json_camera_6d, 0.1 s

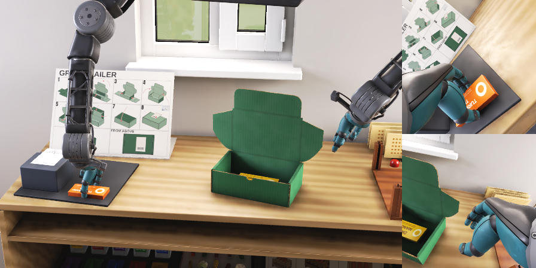R 379 26 1675, -34 80 49, 39 -35 85, 40, tips 15 20 124, 24 74 125, 6 74 125, -10 40 66. L -335 165 1800, -22 87 45, -26 39 -88, 49, tips 16 -17 124, 23 -81 125, 6 -80 125, -10 -40 61. Base. Camera 867, 1 -92 -38
{"right": {"position": [0.379, 0.026, 1.675], "rotation": [-0.854, -0.484, 0.189, 0.389, -0.355, 0.850], "gripper": 0.040, "thumb": [0.015, 0.020, 0.124], "index": [0.024, 0.074, 0.125], "middle": [0.006, 0.074, 0.125], "ring": [-0.010, 0.040, 0.066]}, "left": {"position": [-0.335, 0.165, 1.800], "rotation": [0.939, 0.314, -0.138, -0.261, 0.390, -0.883], "gripper": 0.049, "thumb": [0.016, -0.017, 0.124], "index": [0.023, -0.081, 0.125], "middle": [0.006, -0.080, 0.125], "ring": [-0.010, -0.040, 0.061]}, "base": [0.000, 0.000, 0.000]}

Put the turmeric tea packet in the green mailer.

{"right": {"position": [0.379, 0.026, 1.674], "rotation": [-0.854, -0.484, 0.189, 0.389, -0.354, 0.850], "gripper": 0.040, "thumb": [0.015, 0.020, 0.124], "index": [0.024, 0.074, 0.125], "middle": [0.006, 0.074, 0.125], "ring": [-0.010, 0.040, 0.066]}, "left": {"position": [-0.333, 0.146, 1.788], "rotation": [0.937, 0.319, -0.141, -0.261, 0.374, -0.890], "gripper": 0.034, "thumb": [0.018, -0.054, 0.112], "index": [0.021, -0.054, 0.119], "middle": [0.006, -0.056, 0.118], "ring": [-0.010, -0.041, 0.058]}, "base": [0.000, 0.000, 0.000]}
